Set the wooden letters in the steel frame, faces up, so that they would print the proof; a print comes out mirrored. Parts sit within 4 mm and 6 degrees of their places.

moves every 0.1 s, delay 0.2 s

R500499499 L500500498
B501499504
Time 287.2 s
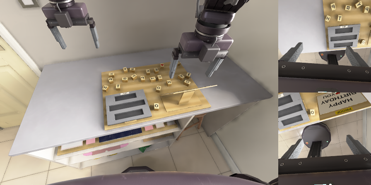C552 R539570324500600500600500505110e592495269 L444563354500600500600500506110e424496280 E497552

L500499499 B503497513
B505495525
B507492538
B510490549
B512488558
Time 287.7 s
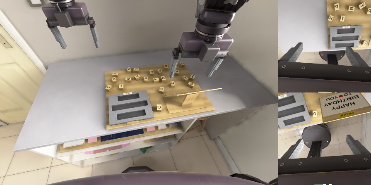C552 R539570324500600500600500505110e592495268 L444563354500600500600500506110e425496281 E497552

B514487564
B515486570
B516485573
L499500498 B515485575
B515485574
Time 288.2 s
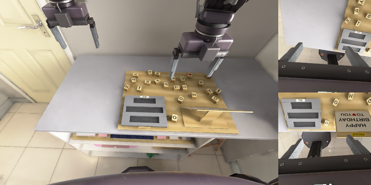C552 R539570324500600499600500505110e592495266 L444563354500600500600500506110e425496281 E497552

B515486569
B514487563
B512489556
B509491547
B507493536
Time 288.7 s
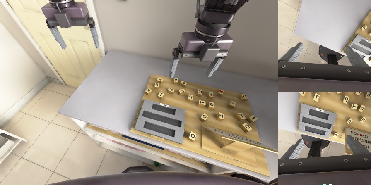C552 R539570324500600499600500505110e592495266 L444563354500600500600500506110e424496281 E497552

R499499497 B505495524
B502497511
hold
hold
hold
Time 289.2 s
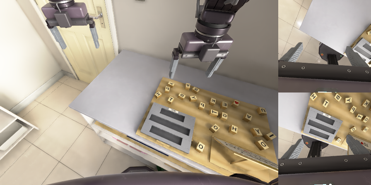C552 R539570324500600499600500505110e592495269 L444563354500600500600500506110e424495279 E497552

hold
hold
R500498499 L500498499
R500493498e498494502 L500493498e502495502
R500487498e498487502 L500487498e501489502
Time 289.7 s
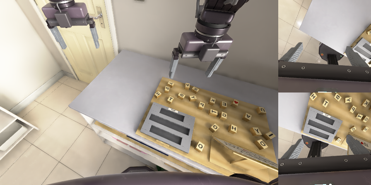C552 R539570324500600499600500505110e592495269 L444563354500600500600500506110e424496280 E497552

R499482498e499482503 L500482498e501484503
R499479499e498480503 L499479498e503481503
R500475499e497478501 L499475499e506479502
R500475499e497478501 L500475499e506480502
R500476499e497479502 L500476499e504480503
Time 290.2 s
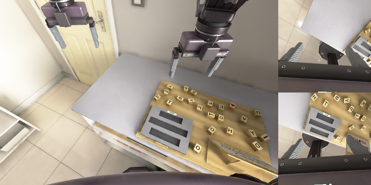C552 R539569324500600500600500505110e592496269 L444562354500600500600500506110e424497280 E497552

R500478499e498479502 L500478498e503481503
R500480498e498480502 L499480498e502481503
R500481498e499480502 L499481498e501482503
R500480499e498480503 L500480499e502481503
R500479499e498479503 L500479499e503481503
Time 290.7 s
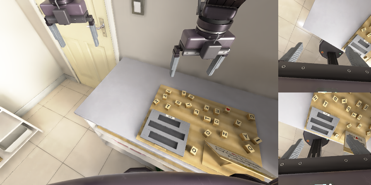C552 R539568324500600499600500505110e592495269 L444561354500600500600500506110e425496279 E497552

R499478499e498479502 L500478498e503480502
R499478498e498479502 L500479498e503481502
R500480498e498480503 L499481498e502482503
R500480499e498480503 L499480498e502482503
R500480499e498480503 L500480499e502482503
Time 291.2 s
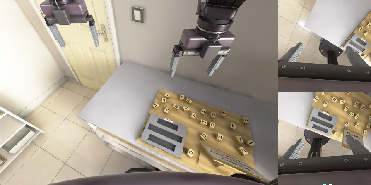C552 R539568324500600500600500505110e592495269 L444561354500600500600500506110e425496279 E497552

R500480499e498480503 L500479499e503481503
R500480498e498480502 L500479498e503481503
R499480498e498480502 L500480498e502482503
R499480498e498480503 L500481498e502482503
R500483499e499481504 L499484498e500482503
